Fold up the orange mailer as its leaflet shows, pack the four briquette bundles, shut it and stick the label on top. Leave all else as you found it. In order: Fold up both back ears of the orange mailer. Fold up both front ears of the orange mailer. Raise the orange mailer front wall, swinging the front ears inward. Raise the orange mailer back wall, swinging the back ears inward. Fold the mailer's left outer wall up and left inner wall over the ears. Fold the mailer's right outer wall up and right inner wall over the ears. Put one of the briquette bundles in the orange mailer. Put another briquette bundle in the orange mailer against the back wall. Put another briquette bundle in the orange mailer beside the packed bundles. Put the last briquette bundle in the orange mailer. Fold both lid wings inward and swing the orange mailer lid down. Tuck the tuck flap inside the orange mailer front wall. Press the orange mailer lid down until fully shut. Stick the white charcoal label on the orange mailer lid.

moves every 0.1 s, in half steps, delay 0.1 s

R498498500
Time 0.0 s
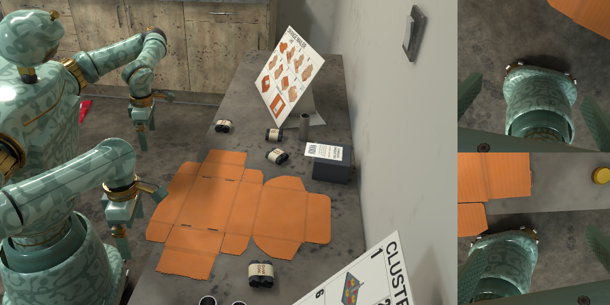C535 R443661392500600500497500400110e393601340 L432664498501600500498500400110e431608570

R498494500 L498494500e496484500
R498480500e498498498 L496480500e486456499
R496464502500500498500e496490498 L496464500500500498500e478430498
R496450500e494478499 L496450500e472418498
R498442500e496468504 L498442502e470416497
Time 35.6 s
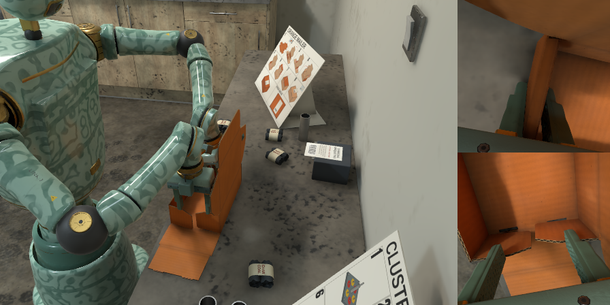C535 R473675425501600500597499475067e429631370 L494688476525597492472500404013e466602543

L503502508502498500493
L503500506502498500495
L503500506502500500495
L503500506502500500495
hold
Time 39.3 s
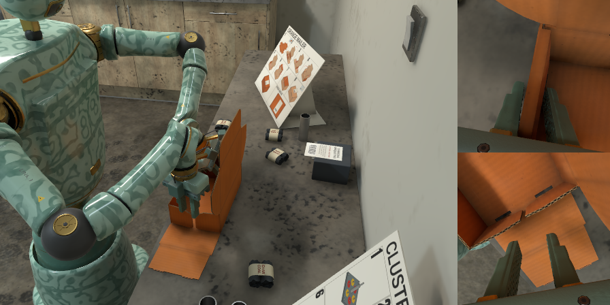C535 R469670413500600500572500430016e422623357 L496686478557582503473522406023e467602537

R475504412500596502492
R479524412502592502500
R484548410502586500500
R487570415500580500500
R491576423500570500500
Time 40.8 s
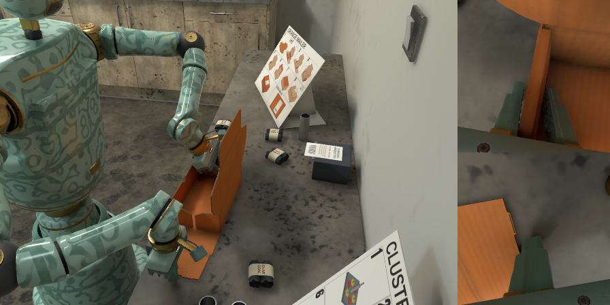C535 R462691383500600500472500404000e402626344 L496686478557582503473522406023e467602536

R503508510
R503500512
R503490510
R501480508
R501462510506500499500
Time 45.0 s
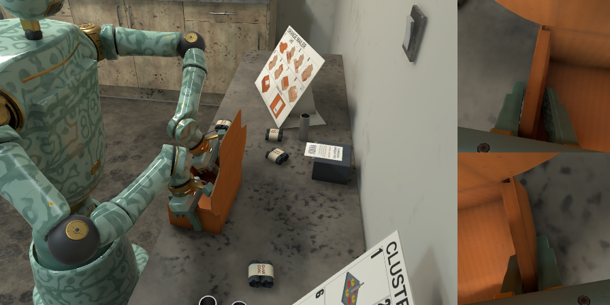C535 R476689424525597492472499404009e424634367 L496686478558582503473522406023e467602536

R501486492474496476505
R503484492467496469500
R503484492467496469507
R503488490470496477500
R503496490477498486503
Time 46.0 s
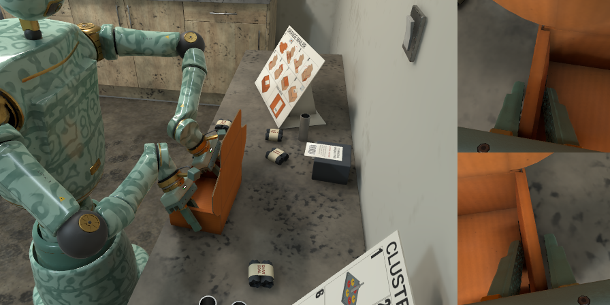C535 R477687422549581466473477406025e426637372 L496686477558581503473522406023e467602536

hold
R505514492498500500500
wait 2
R507520493
R509526493
R507526493
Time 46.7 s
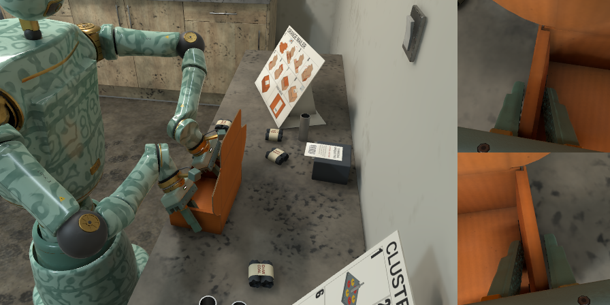C535 R477687422548581467474477406025e426637373 L496686478558581503474522406023e467602536

R507524491
hold
hold
R505504492498502496509 L502500504502502496511
R501488494498502498511 L500494504500500498513
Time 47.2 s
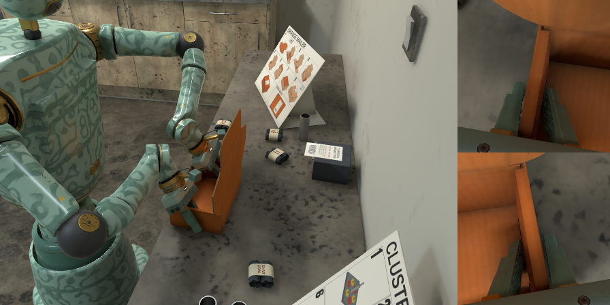C535 R477688422547582467474477406034e426637373 L496686478558581503474523406034e467602536

R496482500506502503500 L496490502497498508500
R489476507517504509503 L488480501492498519503
R475446512529504516500 L474446502485498529500
R463414515533502519516 L461416507481496533516
R445400511530502521500 L448402518483498535500
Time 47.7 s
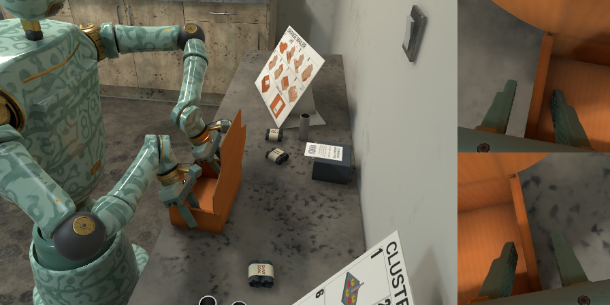C535 R473679423539589478473489405052e426634369 L493678478545589498473512404052e467597541

R431406508526502524530 L439406529489498535530
R416418501520502528500 L430416542499498536500
R410432494512500529500 L428428548505500533500
R436458495506500521500 L449456534506500521500
L479484514
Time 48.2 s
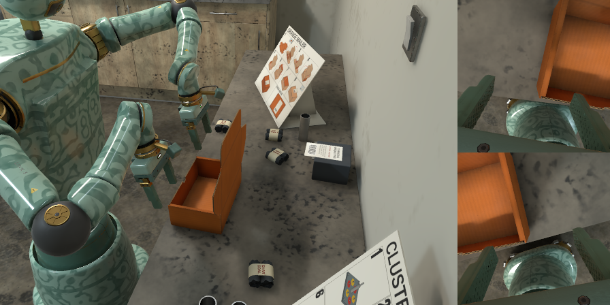C535 R454657424519598495472501404085e426615357 L476656488518598495473500404085e460579559

hold
hold
R498498500500500502500
hold
L498498502
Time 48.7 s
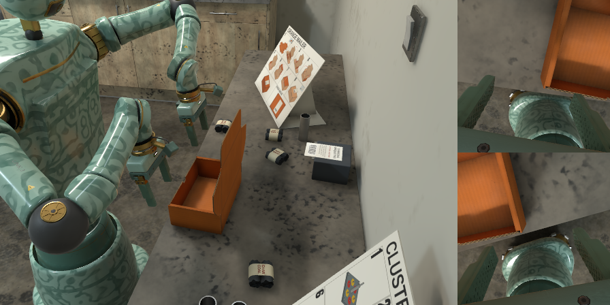C535 R454657423517598495472500404085e426615357 L475656488517598496473500404085e460579559

L498498504
hold
hold
hold
R528506456500490498500 L537504533500500498500
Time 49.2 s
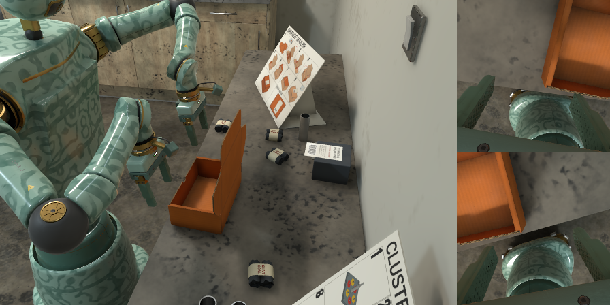C535 R454657423517599495472500404085e426615357 L475656489517598496473500404085e460579559

R558512413500482496503 L575508567500498496500
R572516390500478496500e428538454 L593512582503498494500
R574514390498478496500e439534467 L593512582503498494500
R576512390498480496500 L593510582503498494500
R581510393498482496500 L595510582503498492503
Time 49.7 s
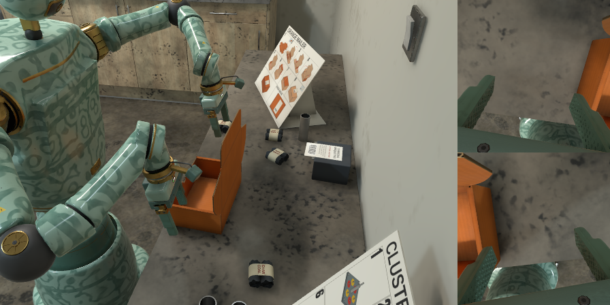C535 R469660401519598498488500401088e414621349 L495658506520598497474502403085e455584570

R592506405498488496500 L595510582503498492500
R605502423498494496500 L595510582503496492500
R620498462 L593510582503496492500e502514500
R625502499 L592516578
R607530521 L579542565503498494500
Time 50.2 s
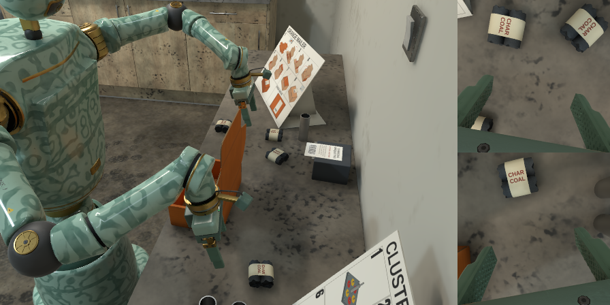C535 R495662382520598500495500400088e417623353 L519661527526597499477506403088e453589574

R580556523 L558564549
R545546514 L530548527500500496500
L511516509500500496500
L500498500
hold
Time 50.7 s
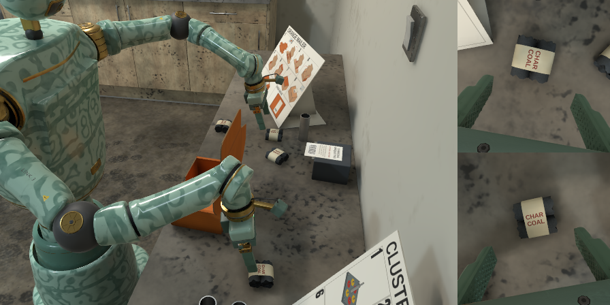C535 R509670386520598499495500400088e429625367 L529670536528596500478507403088e455596571

hold
hold
R500498502 L500498498
hold
R502500500 L500500498
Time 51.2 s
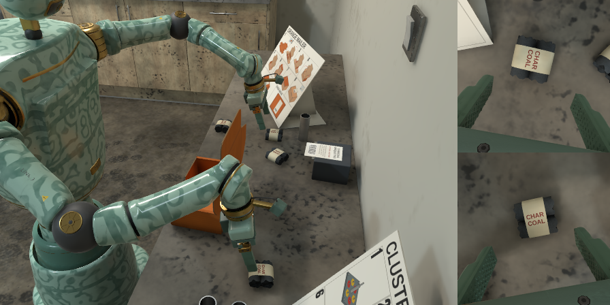C535 R509670386520598499495500400088e429625367 L530670536529596501478507403088e455596571

R500500500
hold
hold
R510520497 L518516502
R521542494500500500497 L536536503
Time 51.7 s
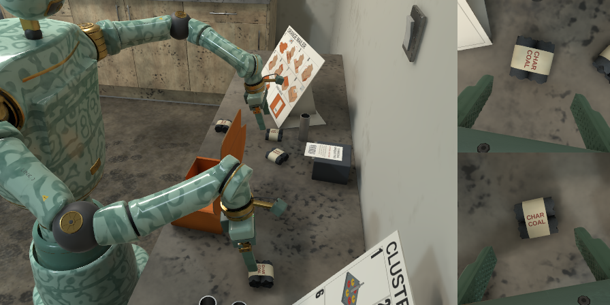C535 R509671386521598499495500400088e429625367 L530671536529596501478507403088e455596571

R525556494500502500500 L544550502
R522554496500502498500 L540550501500500500497
R514554497 L528552502
R506552499500502498493 L518554504500500498493
R502542500 L508546503
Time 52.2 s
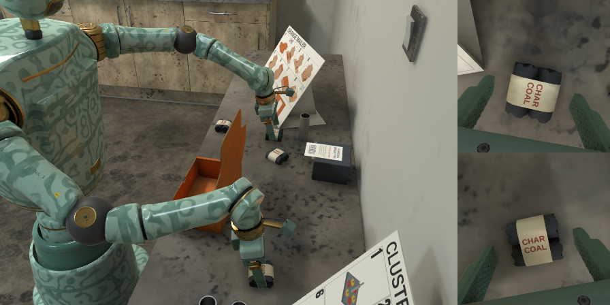C535 R514687385520598499494500400078e432629375 L540685536528596501478507403078e461607559

R500526500500500498470 L502530502500500498470
R500512500 L500512500
R498506500
hold
R498506500500500502500
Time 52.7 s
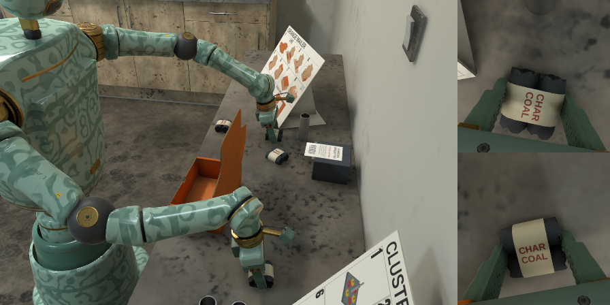C535 R514689385521598499494500400059e432630375 L540688536529596500478507403058e461609557

hold
R498498500 L498498504
R492458501 L492456501e498464524
R484410501 L484404499e492436542
R474378502 L471372491500500502500e484422547
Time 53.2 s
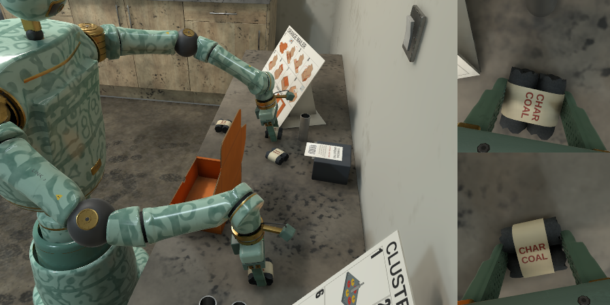C535 R513682385521598499494500400059e431629372 L539680536529596501478507403058e460603562

R464382503500498500500 L459374484e480424542
R438412493 L439402467498498504500
R409446482502498502500 L416432447
R385474482 L399462433498498504500
R380490494 L392482429497496506500
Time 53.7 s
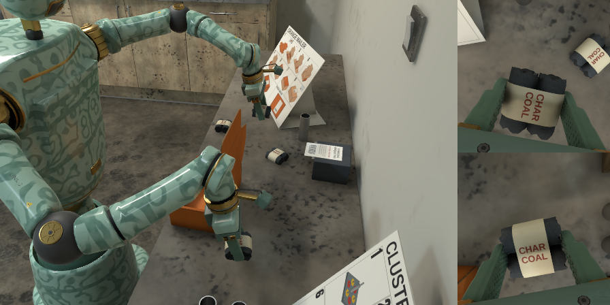C535 R496662383522598499495500400059e420624355 L522658526528596500479506402058e454588572

R387498527 L390494426497496506500
R401500560500502504500 L392496427497496506500
R415494583500504504500 L390496426
R426490596500506502500 L390496426497498506500
R433486603500508502500e532494521 L390496424497498506500
